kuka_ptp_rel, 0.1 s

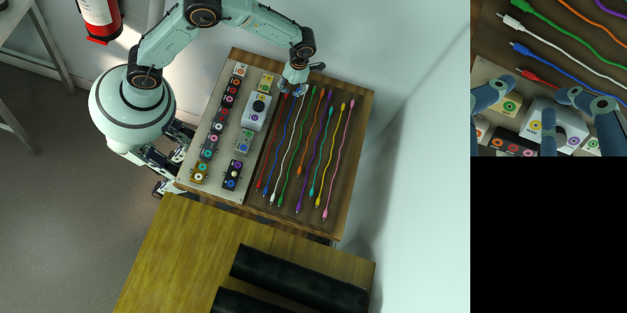R joints -19 15 97 -5 55 112, 457 152 921, 5 1 -100, -2 -100 -1, 41, tips 0 -51 147, 15 9 146, -15 9 146. Torso joints 158. Base. Camera 441 -778 2196, -7 43 -90, 95 31 8

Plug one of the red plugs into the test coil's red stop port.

PTP_REL {A1 0.09, A2 1.05, A3 -0.40, A4 0.41, A5 0.04, A6 -0.64}
